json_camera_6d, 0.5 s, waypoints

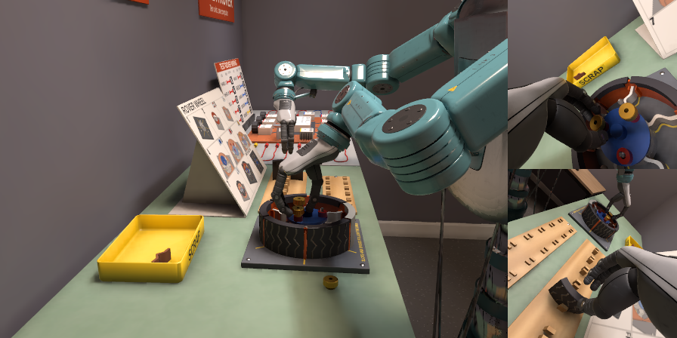R 98 -62 1276, 2 96 27, -14 27 -95, 24, tips 15 27 125, 24 66 125, 7 66 125. L 87 74 860, 2 96 27, 98 -7 18, 28, tips 15 -26 124, 24 -69 125, 6 -68 125. Base. Camera 387, -2 -96 -27
{"right": {"position": [0.098, -0.062, 1.276], "rotation": [0.990, 0.017, -0.141, -0.140, 0.272, -0.952], "gripper": 0.024, "thumb": [0.015, 0.027, 0.125], "index": [0.024, 0.066, 0.125], "middle": [0.007, 0.066, 0.125]}, "left": {"position": [0.087, 0.074, 0.860], "rotation": [-0.193, -0.265, 0.945, 0.981, -0.075, 0.180], "gripper": 0.028, "thumb": [0.015, -0.026, 0.124], "index": [0.024, -0.069, 0.125], "middle": [0.006, -0.068, 0.125]}, "base": [0.000, 0.000, 0.000]}

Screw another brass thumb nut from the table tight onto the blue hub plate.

{"right": {"position": [0.099, -0.061, 1.275], "rotation": [0.990, 0.016, -0.141, -0.140, 0.271, -0.952], "gripper": 0.024, "thumb": [0.015, 0.028, 0.125], "index": [0.023, 0.067, 0.125], "middle": [0.007, 0.066, 0.125]}, "left": {"position": [0.087, 0.074, 0.861], "rotation": [-0.191, -0.261, 0.946, 0.981, -0.075, 0.177], "gripper": 0.018, "thumb": [0.015, -0.030, 0.124], "index": [0.024, -0.064, 0.125], "middle": [0.006, -0.062, 0.125]}, "base": [-0.001, 0.000, 0.000]}
